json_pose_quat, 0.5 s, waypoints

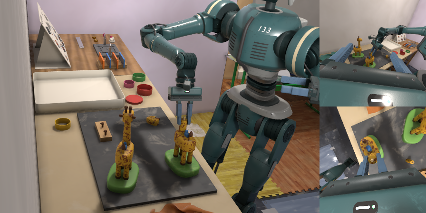R 452 39 187, 17 30 -94, 89 -46 2, 23. L 299 296 403, 56 -83 -7, -83 -54 -13, 110. Base. Camera 1291 849 845, -59 -66 -46, -78 63 9
{"right": {"position": [0.452, 0.039, 0.187], "rotation": [0.084, -0.839, -0.514, -0.155], "gripper": 0.023}, "left": {"position": [0.299, 0.296, 0.403], "rotation": [0.282, 0.622, -0.385, 0.621], "gripper": 0.110}, "base": [0.000, 0.000, 0.000]}

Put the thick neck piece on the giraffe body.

{"right": {"position": [0.452, 0.040, 0.183], "rotation": [0.089, -0.840, -0.513, -0.150], "gripper": 0.035}, "base": [-0.001, 0.000, -0.001]}
